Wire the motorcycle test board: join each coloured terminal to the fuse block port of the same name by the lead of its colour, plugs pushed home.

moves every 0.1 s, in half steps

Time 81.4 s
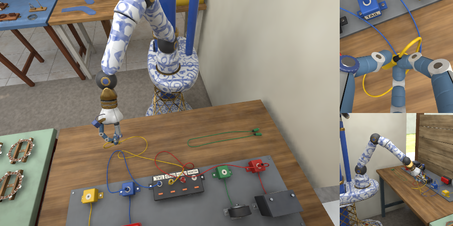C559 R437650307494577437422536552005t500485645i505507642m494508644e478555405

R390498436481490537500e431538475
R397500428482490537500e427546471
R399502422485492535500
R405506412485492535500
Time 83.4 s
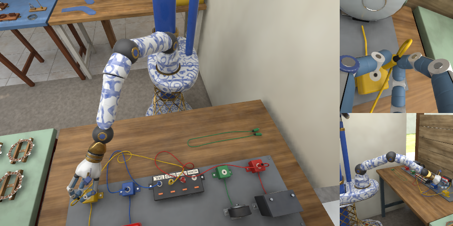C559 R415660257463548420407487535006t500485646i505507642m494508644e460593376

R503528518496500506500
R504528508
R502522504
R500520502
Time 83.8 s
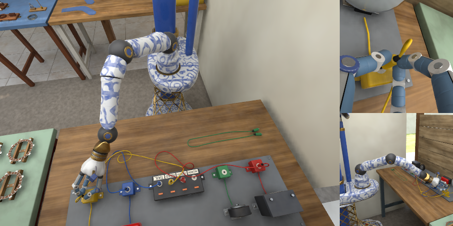C559 R416666259462545419408485535006t500485646i505507642m494508644e453595378

R500516500
R500512500
R500512500t500525485i479484482m524482478
R500512500t500528483i476482478m527480474
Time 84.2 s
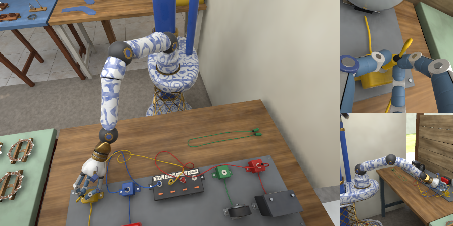C559 R416667259462544419408485536006t500485646i505507642m495507644e452597378

Rt500530480i473481474m529479470
Rt500532478i472480471m530478467
hold
R498510500
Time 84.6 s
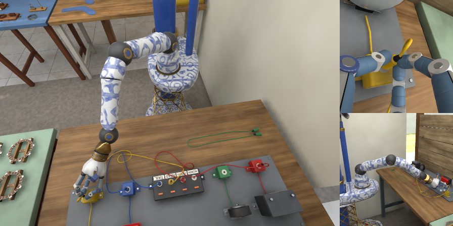C559 R416668259462545419408485535005t500485645i505507642m495507644e452597378

R498518500
R498526500
R498534500
R498540500
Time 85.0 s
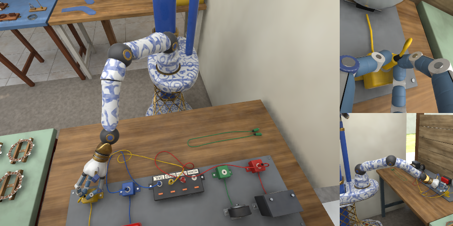C559 R416669259462544419408485536006t500485645i506507643m496508644e451599378

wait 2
R496530500
hold
R496528500t500531479i471480472m529479469
R496514500t500523486i478485482m521484480
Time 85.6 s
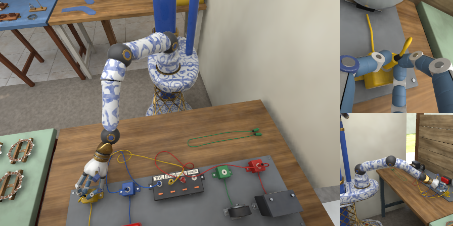C559 R416670259462543418408486536006t500485645i507507643m497508643e451600378

R496498500t500507496i496495497m502495496
R496496500t500494501i511503504m487504503
Rt500493501i513504504m486504503
R500494506t500494501i514505504m488503503
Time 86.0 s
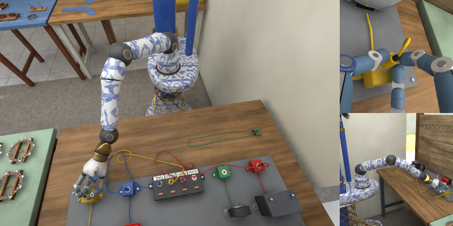C559 R416669259462545419408485535018t500480646i513508645m487510645e452598378

R509490518t500496501i507503502
R526476539502502498500t500499501i502501501
R546466558504502494500t500501500
R574460565508506490500e531412537
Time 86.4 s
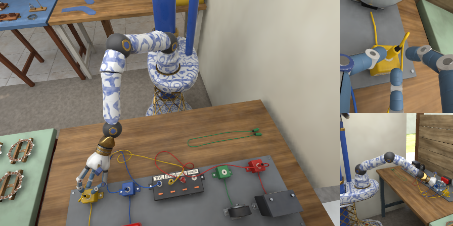C559 R421665266462547420408487536028t500477647i519511647m481511647e452588383

R596464564511508484500e557410530
R614470557513510480500e577414523
R618474555515512479500e585424519
R620476551517514477500e585434519
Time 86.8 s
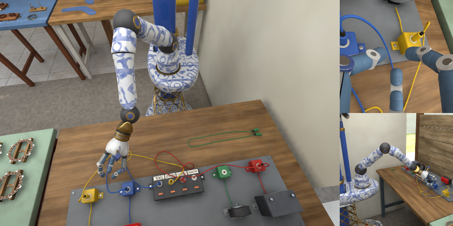C559 R442658279463557426409495542028t500478647i519511647m481511647e465571389

R620480547519514475500e577446521
R622482545519514473500e561460522
R622484543519516473500e543470522
R622484543519516473500e529480517
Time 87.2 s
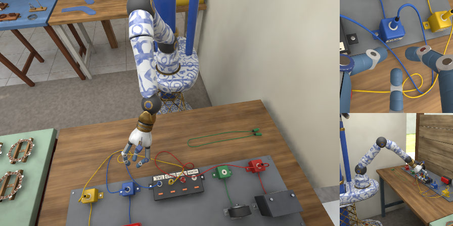C559 R466654289467571438415506552028t500478647i519511647m481511647e478562393

R622486541519516471500
R623488539519516471500
R623490539521516469500
R623490537521516469500
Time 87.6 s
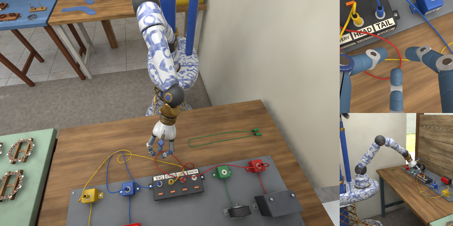C559 R492652297476584451424515563028t500478647i519511647m481511647e483560395

R623490537519516469500
R623492537519516469500
R621494537521516469500
R621494535521516469500
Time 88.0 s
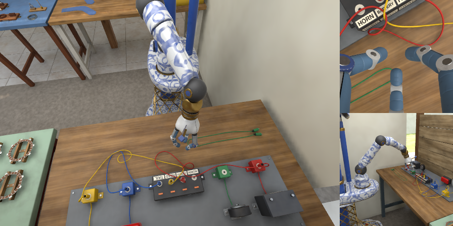C559 R517651305490593465436521574028t500478647i519511647m481511647e486561393

R621496533519516469500
R621498535519518469500
R621500535519516469500
R619502533519516471500e513528467
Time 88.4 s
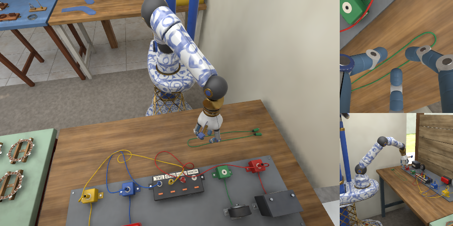C559 R542651313507597478450523584028t500478647i519511647m481511647e490564388

R619502533519516471500e510534460
R619506533517516471500e508540458
R619508533517516471500e510546456
R619512533517514473500e520546459
